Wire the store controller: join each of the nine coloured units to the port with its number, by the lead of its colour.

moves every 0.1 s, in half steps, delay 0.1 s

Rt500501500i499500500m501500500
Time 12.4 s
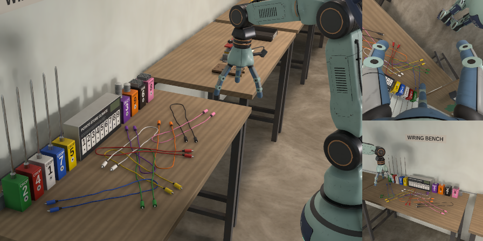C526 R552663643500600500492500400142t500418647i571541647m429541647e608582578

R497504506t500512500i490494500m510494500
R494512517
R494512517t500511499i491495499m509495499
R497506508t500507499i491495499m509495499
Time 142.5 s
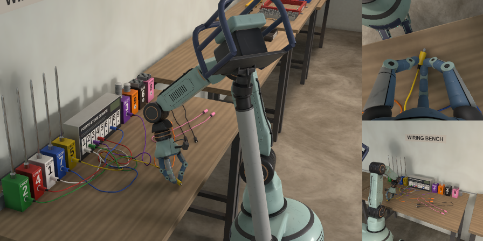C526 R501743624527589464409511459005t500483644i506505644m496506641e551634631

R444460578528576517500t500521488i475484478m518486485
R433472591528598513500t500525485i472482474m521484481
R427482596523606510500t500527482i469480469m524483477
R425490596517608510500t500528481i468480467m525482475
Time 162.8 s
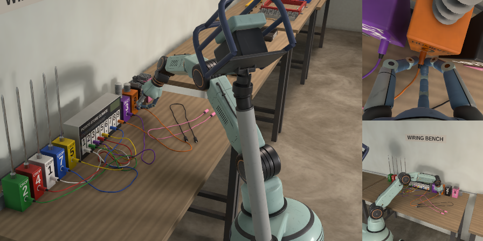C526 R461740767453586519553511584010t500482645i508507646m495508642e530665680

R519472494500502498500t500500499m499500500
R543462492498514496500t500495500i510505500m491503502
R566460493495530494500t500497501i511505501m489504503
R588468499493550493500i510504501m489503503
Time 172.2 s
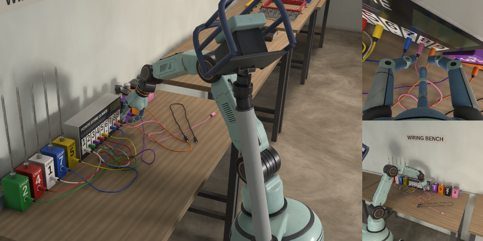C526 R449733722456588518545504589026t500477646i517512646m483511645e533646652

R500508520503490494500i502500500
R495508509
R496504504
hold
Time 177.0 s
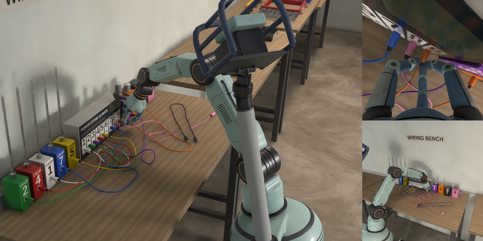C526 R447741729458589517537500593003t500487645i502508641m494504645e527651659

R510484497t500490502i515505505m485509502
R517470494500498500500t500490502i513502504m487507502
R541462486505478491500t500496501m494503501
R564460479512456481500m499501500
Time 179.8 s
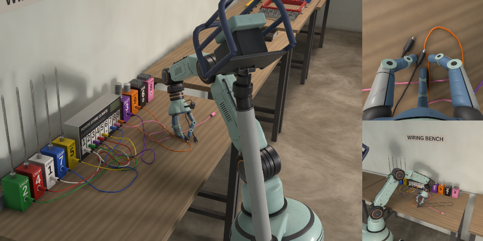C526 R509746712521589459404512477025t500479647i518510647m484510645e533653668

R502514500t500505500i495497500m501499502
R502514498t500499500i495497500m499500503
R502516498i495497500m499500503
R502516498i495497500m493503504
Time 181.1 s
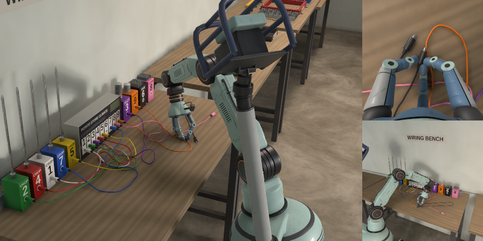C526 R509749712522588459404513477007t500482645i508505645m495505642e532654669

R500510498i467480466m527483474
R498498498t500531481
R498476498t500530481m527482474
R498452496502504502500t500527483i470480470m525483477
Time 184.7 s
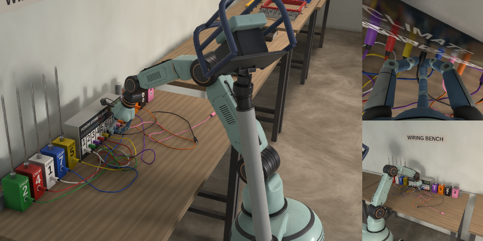C526 R437740705460590516549506587005t500484645i505505645m495505642e527648649

hold
R492500505
R489500507t500529481
R483500508
R479500510
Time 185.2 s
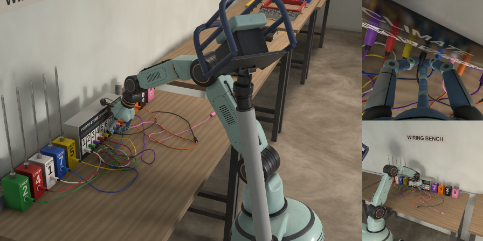C526 R437740706460591516549506587005t500484645i505506645m495505642e526648650

R479500510
R485502508
R485502508
hold
hold
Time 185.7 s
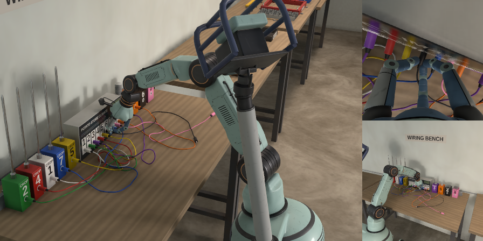C526 R436740706461591515549506587005t500484645i504506645m494505642e525649650

R494502505t500516492i482488486m516490488
R502502500t500499500i499500500m501500500
R504502500t500498500i501501500m498501500
R506498497t500499500i500500499m499500500
R510486495t500499499i501500498m497501500
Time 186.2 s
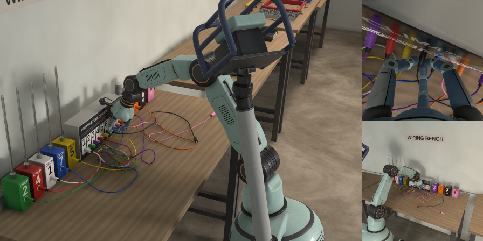C526 R436740706460590516549506587008t500482645i507507646m494506643e526648650

R515470492t500501499i499500499m499500500
R522462478502500500500t500495501i510505501m492504502
R522460460504500500500t500497502i511505502m491504503
R511462427504496500500t500497501i511504501m490504503
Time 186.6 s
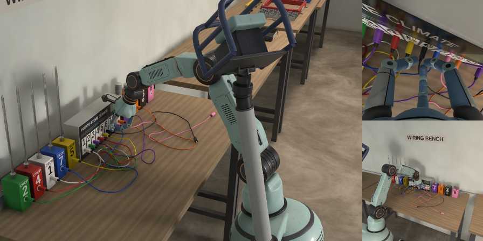C526 R440734702460590517549505587016t500480645i511509645m489508644e533643644

R496470398504492500500t500499501
R478484386504490500500
R464498389504488498500i502500501m498501501
R451512398504488500500t500499500
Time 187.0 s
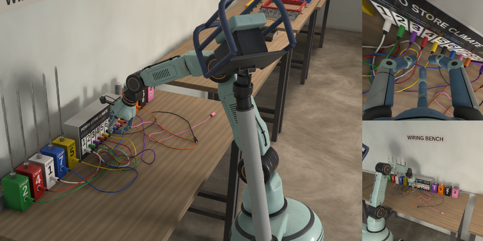C526 R438728680459589518544502590028t500478647i519512646m482511646e538639637

R443522413502490500500
R448524447500494500500m499500500
R462524478500496500500
R479514496
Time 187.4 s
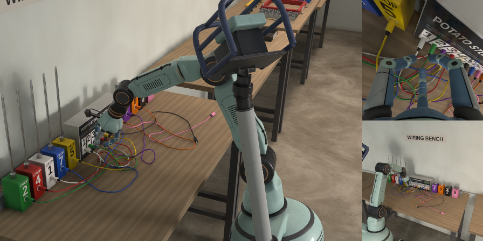C526 R428732665459589517538500592030t500477647i520512647m481511646e532642636

hold
hold
hold
R490516503
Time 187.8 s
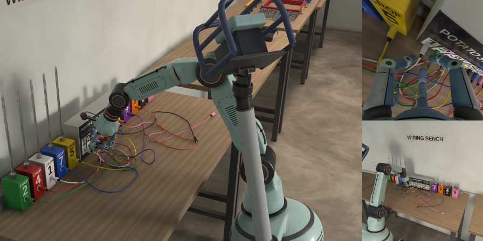C526 R425734664458589517538500593030t500477647i520512647m480511646e529643636

R481532506
R481532506
R486524505
R494512503
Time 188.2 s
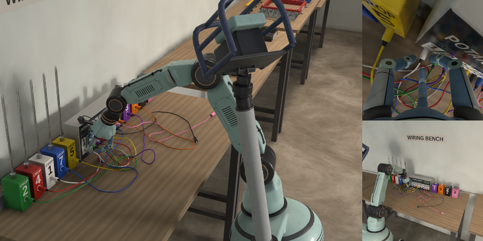C526 R422739665458589517537500593030t500477647i520512647m480511646e525646637

hold
Ri501500500
Rt500505500i496497500m504498500
hold
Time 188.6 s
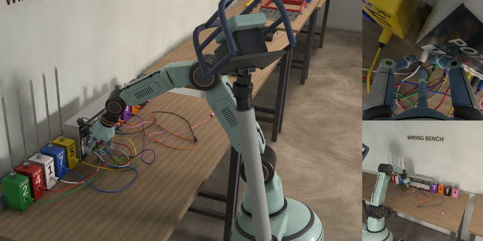C526 R421741665458589517538500593029t500477647i519511647m480511646e524646637

Rt500505500i496497500m504498500
Rt500505500i495497500m504498500
Rt500505500i495497500m504498500
Rt500505500i499499499m504498500
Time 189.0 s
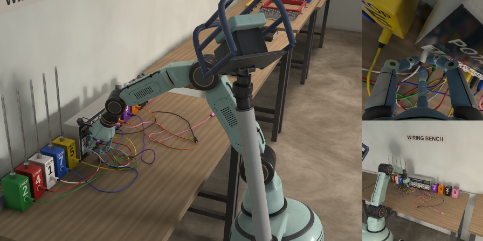C526 R421740665458589517538500593018t500484647i514509648m485508647e524646637

Rt500499500i500500499m504498500
Rm504498500
Rt500499499m504498500
Rm504498500
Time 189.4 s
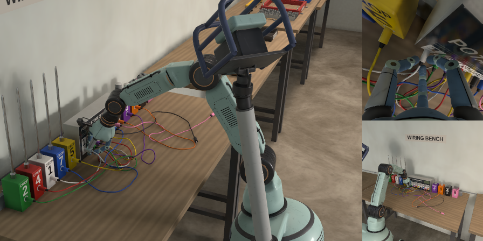C526 R421741665458589517537500593016t500483647i515509647m489506647e524646637

Rm505498500
Rm505497500
Rt500502499i497498498m503498498
Rt500506497i492495496m506496495
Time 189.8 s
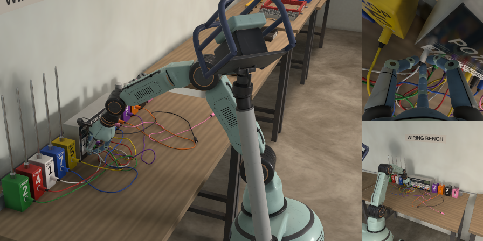C526 R421741665458589517537500593013t500483647i515509647m492505648e524646637

Rt500505498i494496497m505497496
Rt500505499i494496498m505497497
Rt500506498i494496497m506496496
Ri494495497
Ri494495497m507495496
Rt500509496i491493495m510494494
R500500502t500516491i482488488m519488486
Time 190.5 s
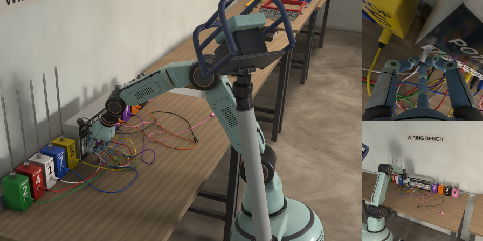C526 R421741665458589517537500593008t500485646i511508645m494504646e524646637

R498500504t500525485i473483478m528483475
Rt500527483i471482475m529482472
R494500505t500529481i470480472m531481468
R488500505t500530479i471480471m530480467
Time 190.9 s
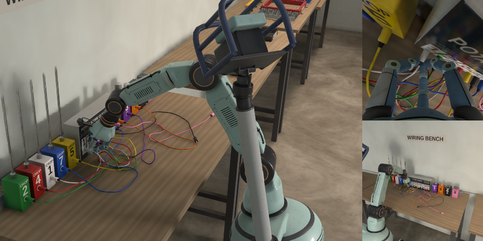C526 R421741666458589517537500593001t500486645i504506642m498503644e524646637

R485498508i473480473
R479498510m531481467
R475498513i474480473
R475498515
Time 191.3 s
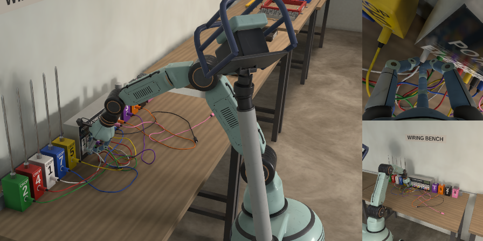C526 R421741666459590516537500593001t500487645i503507642m496502645e523647638

hold
hold
R488500505t500529481i474481474
R502502500t500521487i482486484m523486478
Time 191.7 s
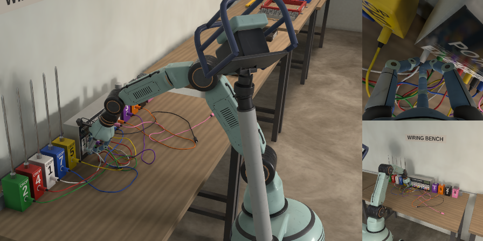C526 R421741666459590516536500593001t500487645i503507642m496503645e523647638

R504500500t500505497i500496498m503498495
R506496499t500495501i512503504m489507501
R510484497t500491502i515505505m485509502
R519470494502500498500m485509502
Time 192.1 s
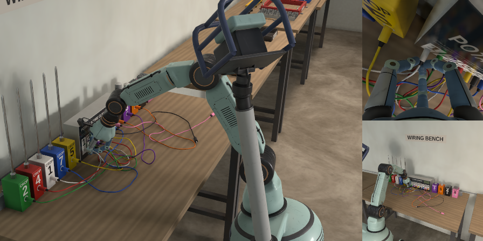C526 R422740665458589517537500593009t500484645i507508643m491505644e525646637

R546462495507486491500t500493501i510503502m490506502
R574458498512466485500t500498500
R597464508517444472500i503500500m499500500
R610474517520424462500m501500500
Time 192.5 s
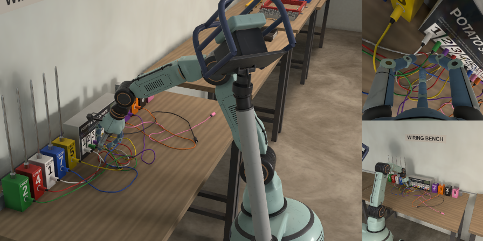C526 R438731665465592516513488598031t500477647i520512646m479512647e537639635

R609482521516414460500
R605486521508412461500
R603490522502410462500
R599494524494412464500
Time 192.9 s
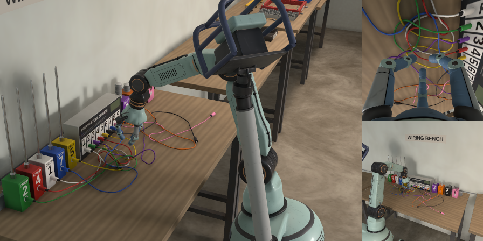C526 R462728670484599506446486583031t500477647i520512646m480512647e547636633

R599498526487412469500
R601500528479414476500
R606504529470416481500
R606510529462422486500
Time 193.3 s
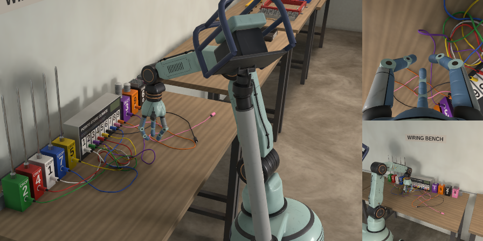C526 R482727675501600491409505540031t500477647i520512646m480512647e549635634

R608520533455430495500
R604526532454442501500
R577530524462464500500
R544532516476484496500
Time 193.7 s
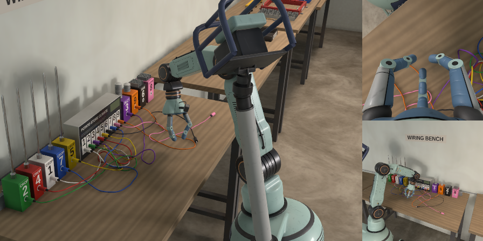C526 R504732680514592463401511491031t500477647i520512646m480512647e545637640

R519522506487496495500
R506508501
hold
hold
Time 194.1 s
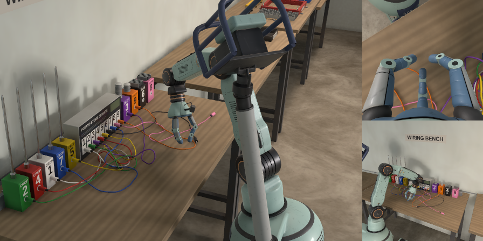C526 R508735681517588456402512486031t500477647i520512646m480512647e542639645

hold
B500496500
B500490500
B500483500
B500476500
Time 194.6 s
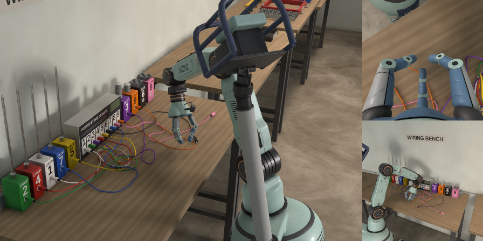C526 R509735683517588457402512486031t500477647i520512646m480512647e543639647

B501472500
B501469500
B501467500
B500467500
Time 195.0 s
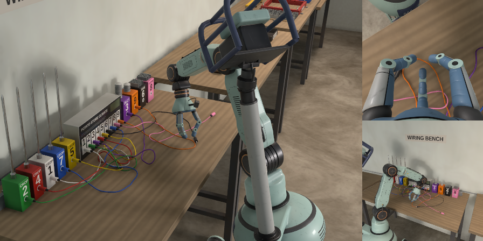C526 R513735694517588457402512486031t500477647i520512646m480512647e547639658

B500470500
B500474500
B501479500
B501485500
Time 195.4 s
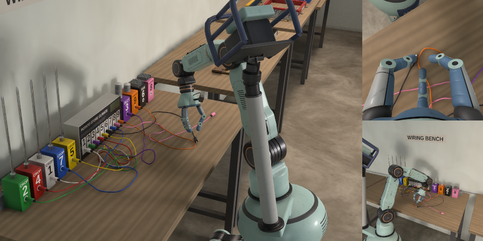C526 R518735708517588456402512486031t500477647i520512646m480512647e553639673

B500491500
hold
hold
hold
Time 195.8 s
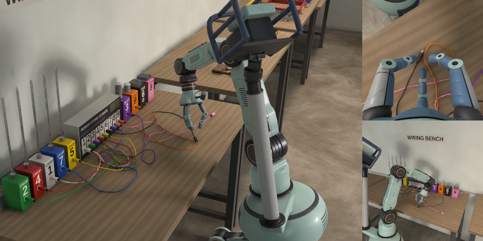C526 R520735711517588456402512486031t500477647i520512646m480512647e553639675

hold
hold
R500514498506500501500
R500528498510498501500
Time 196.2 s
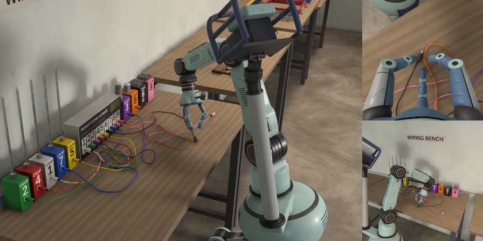C526 R519735711517588456402512486031t500477647i520512646m480512647e553639675

R502532498512498501500
R502532498512498503500
R501528492
R501522488
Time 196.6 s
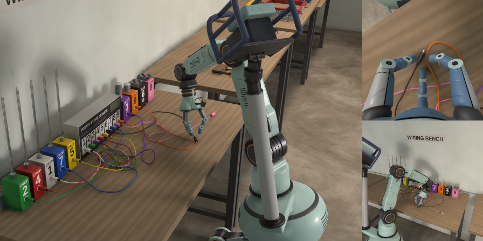C526 R520742711516592464402512486031t500477647i520512646m480512647e554639673

R500514482502500500500
R499506474
R499502472
R498500476
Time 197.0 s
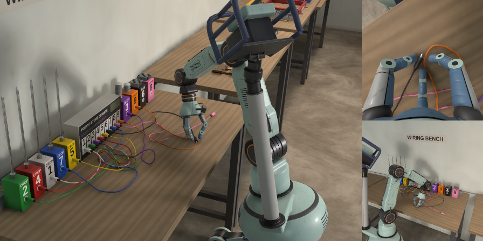C526 R520745707516593466402512486031t500477647i520512646m480512647e555638671

hold
R498500500
R500498516
R501496528
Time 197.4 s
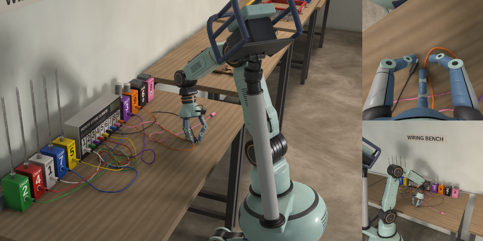C526 R519745704516593466402512486031t500477647i520512646m480512647e555638671

R501498532
R503500528
R502502516
R499504506
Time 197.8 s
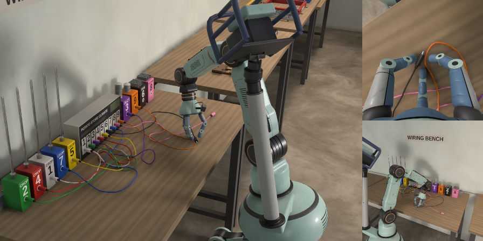C526 R520745710516592466402512486031t500477647i520512646m480512647e554639673

R498508502
R500512502t500505500i496498500m504497500
R500514500
R502516498t500505500i496498500m503498501
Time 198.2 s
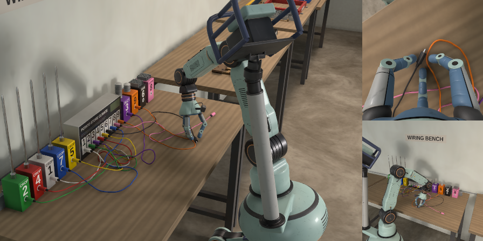C526 R519746711516593466402512486028t500478647i520511646m482511646e553639674

R502516498t500505500i496497500m501499502
R502514498t500499500i496497500m500500502
R502514498t500499500i496497500m494502503
R500518498i496498500
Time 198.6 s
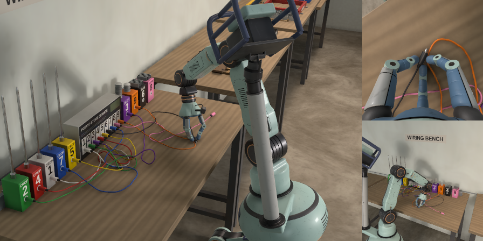C526 R519748711516593466402512486014t500482647i515508647m492506643e552640675

R502520496i496498500
R502522498t500501500i499499499m494503504
Rt500504499i495497497m498500502
Rt500507497i490495494m502498500
